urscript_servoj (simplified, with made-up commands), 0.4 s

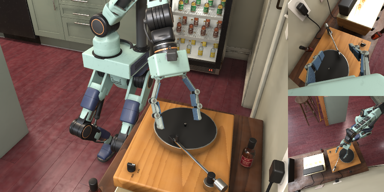R joints 94 -42 124 81 51 43 151, 487 545 174, 40 42 -82, 74 -67 2, 100. Torso joints 231. Camera 1035 715 644, -73 -37 -57, -45 89 0
servoj([1.6473, -0.7279, 2.1587, 1.4152, 0.8859, 0.7474, 2.6314])
rq_move(70)
set_torso([0.231])

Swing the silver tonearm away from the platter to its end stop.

servoj([1.7231, -0.8481, 2.0806, 1.2011, 0.8916, 1.0788, 2.6943])
